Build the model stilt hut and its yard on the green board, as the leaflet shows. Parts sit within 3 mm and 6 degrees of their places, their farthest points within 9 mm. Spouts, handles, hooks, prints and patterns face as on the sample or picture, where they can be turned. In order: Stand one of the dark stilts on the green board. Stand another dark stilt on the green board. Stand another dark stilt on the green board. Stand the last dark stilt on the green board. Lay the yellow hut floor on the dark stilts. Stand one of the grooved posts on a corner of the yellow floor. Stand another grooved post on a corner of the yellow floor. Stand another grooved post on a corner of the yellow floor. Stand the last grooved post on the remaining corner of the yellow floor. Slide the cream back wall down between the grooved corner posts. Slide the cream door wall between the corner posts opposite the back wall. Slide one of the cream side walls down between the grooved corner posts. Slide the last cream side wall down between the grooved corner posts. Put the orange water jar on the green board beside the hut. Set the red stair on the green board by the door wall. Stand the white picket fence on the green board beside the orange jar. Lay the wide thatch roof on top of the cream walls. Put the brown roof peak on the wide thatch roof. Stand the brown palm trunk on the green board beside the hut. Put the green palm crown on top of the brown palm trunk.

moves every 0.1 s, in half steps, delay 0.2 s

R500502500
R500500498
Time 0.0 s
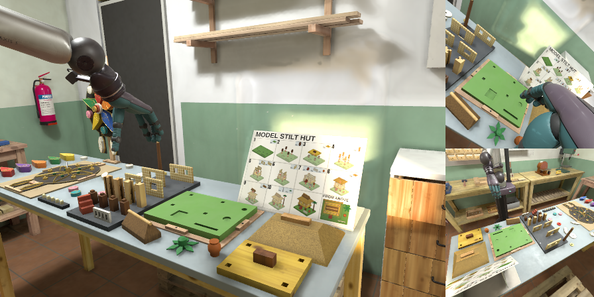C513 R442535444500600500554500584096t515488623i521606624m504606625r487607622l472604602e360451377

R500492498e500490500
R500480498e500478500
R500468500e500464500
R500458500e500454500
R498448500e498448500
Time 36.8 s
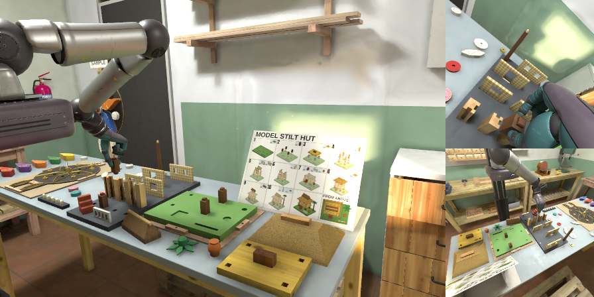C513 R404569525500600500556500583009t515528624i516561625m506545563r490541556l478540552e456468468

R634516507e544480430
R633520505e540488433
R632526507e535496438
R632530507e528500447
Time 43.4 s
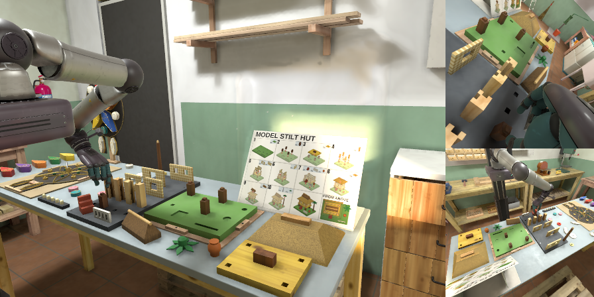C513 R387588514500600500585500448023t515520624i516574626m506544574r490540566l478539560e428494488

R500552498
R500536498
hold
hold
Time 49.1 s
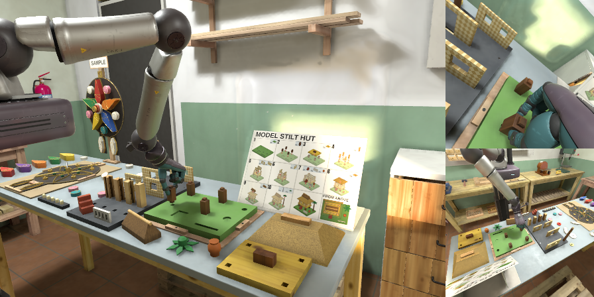C513 R451593507500600499556501583009t515529624i516561626m507545563r490543556l478542551e471469444

R498524498t505536484
R500524498
R498526498
R498522498
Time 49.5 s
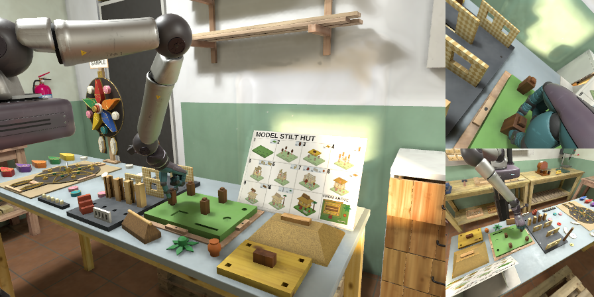C513 R451596507499600500556501583008t514530624i516561626m507545563r490543556l478542551e471473444

hold
hold
R498508500t503528490i505471487
R498502500t501510498i502490497
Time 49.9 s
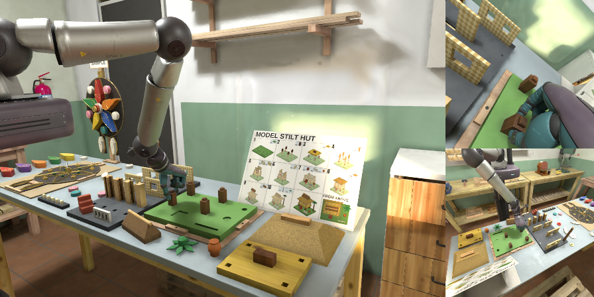C513 R451597507499600500555500583008t514530624i516561626m507545563r490543556l478542551e471474444

R498500500t500499500i500501500
R498502498t500497500i499503500
Rt500496500i499505500
Rt501488499i500514499m500498503r500498504l500498504
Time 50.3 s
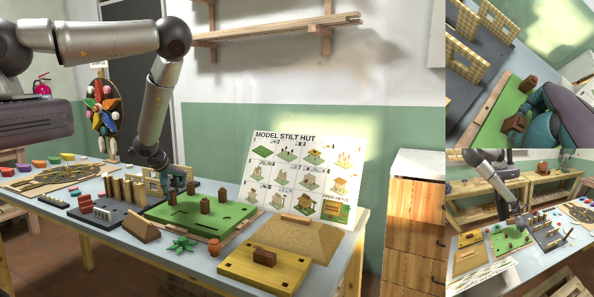C513 R451597507499600500556501583011t514528624i516562626m507545563r490543556l478542551e471473444

Rt501491500i500513499m500499503l500499503
R500496500t501495500i500508500m500498508r500498507l501498506
R500480500m500499507r500500504
R500460498i500499500m499500506r500500504l500500503e499462494
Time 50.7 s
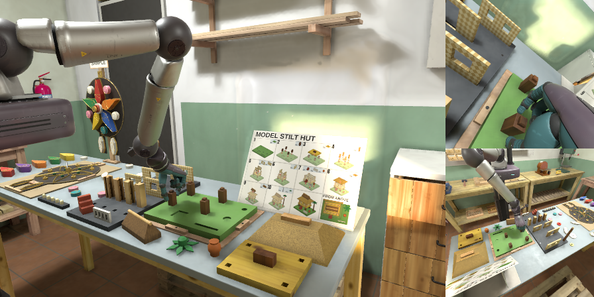C513 R451597507499600500556501583027t515518624i515575625m507544566r490541559l478540554e471473444

R503442492m499501504l500500502e497440490
R513438480r500500502l500500502e502436472
R537448453e510440445
R560466422r500499501e519454412
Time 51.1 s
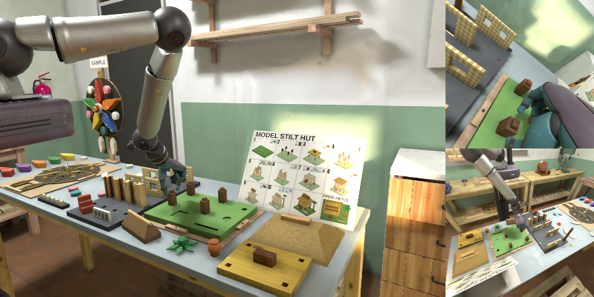C513 R452591507499600500556501583026t515518624i515575625m506543574r490541564l478539558e471468444

R579480398r500499501e522466386
R587490387e520476374
R589496385500498500500e515484369
R589500385e506490370
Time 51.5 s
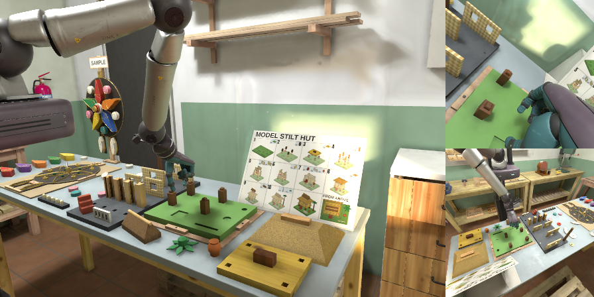C513 R464584492499600500556501583026t515518624i515575625m506544574r490540566l479539559e474458426

R589502385e500494371
R589504385e492498370
R589504385e486504373
R587506385500500498500e479510376
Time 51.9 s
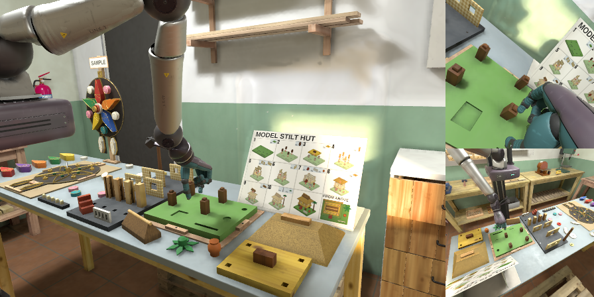C513 R479584473499600500555501584026t515518624i515575625m506544574r490540566l479539559e475457404

R589506385e473516377
R589508385e468522382
R587510385500498500500e465532390
R587512387e460536395
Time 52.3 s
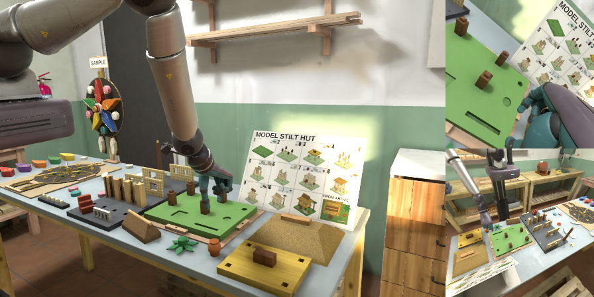C513 R492585457500600500555500584026t515518624i515575625m506544574r490540566l479539559e473458388

R587516387e461548406
R589520387e460556413
R586528389e460566424
R586536391500500498500e465576436
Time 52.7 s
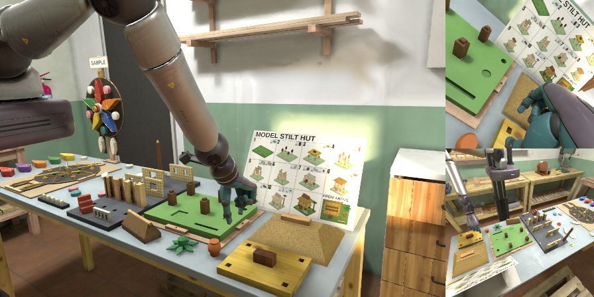C513 R507587438499600500554501584026t515518624i515575625m506544574r490540566l479539559e467464370

R564544416
R542546443
R520536471
R508520487
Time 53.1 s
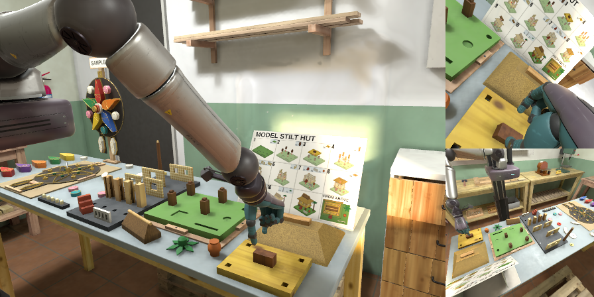C513 R521593420500600500554500584026t515518624i515575625m506544574r490540566l479539559e460479358

hold
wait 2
R498502502
hold
R497502504
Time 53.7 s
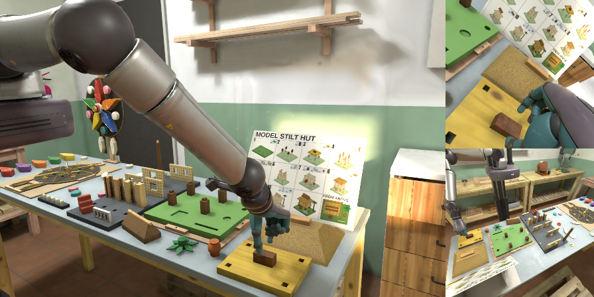C513 R522596419500600500554500584026t515518624i515575625m506544574r490540566l479539559e460481358

hold
R497502504
hold
hold
Rt500499501i500502501m500500501
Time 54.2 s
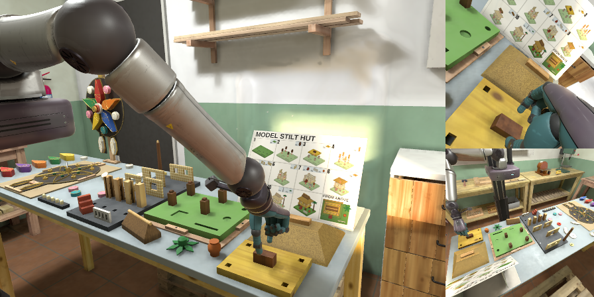C513 R522596419500600500554500584026t515518624i515575625m506544574r490540566l479539559e460481358

Rt500493502i501509502m500501510
Rt500482501i501519501m499512532
Rt500475499i504521500m498541547
Rt500477497i504519497m500554538
Ri507512497m501547517
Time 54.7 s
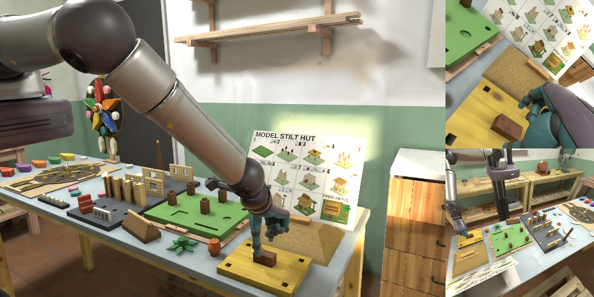C513 R522596419500600500554500584059t515501626i517594627m505556608r490540566l479539559e460481358

Rm502527502
Rm501512499
Ri501501500
R500506500t500511501i500483501m500488500
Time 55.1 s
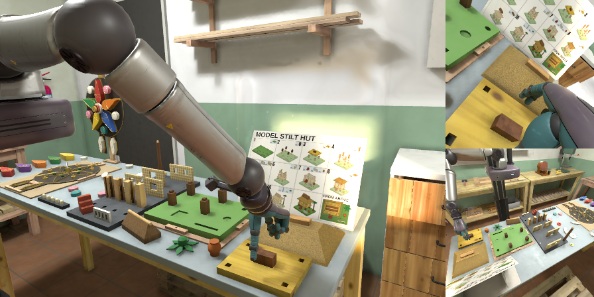C513 R522596419500600500554500584096t515488623i524606624m506603625r490540566l479539559e460481358

R498512500m500487500
R498518500t500515501m500488500
R498520500t500513500i500488500m500488500
R498520500t500513500i500487500m500488500
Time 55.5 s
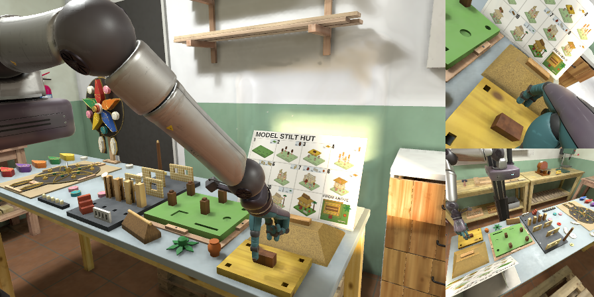C513 R522597419500600500554500584079t515498624i524590625m506594625r490540566l479539559e460482358

R500520500t500513500i500488500m500488500
R500522500t500510500i500495500m500494500
R498522500t500503500i500498500m500495500
R498522500t500502500m500496500
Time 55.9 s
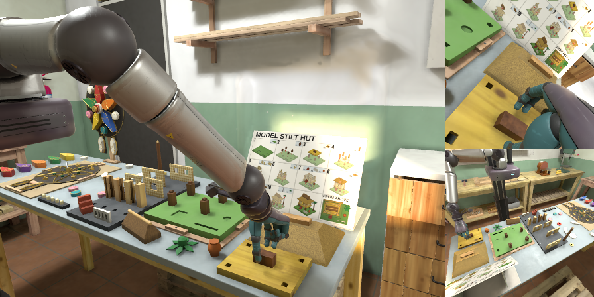C513 R522600419500600500554500584050t515514624i524576625m506580625r490540566l479539559e460485358

R498520500t500502500i500498500m500498500
R500518502t501514498i499492499m500494498r500500498l500500498
R500512502t500505499i500498500m500497499r499500500l501500500
Rt500498500i500502500m500500501r500500501l500500501
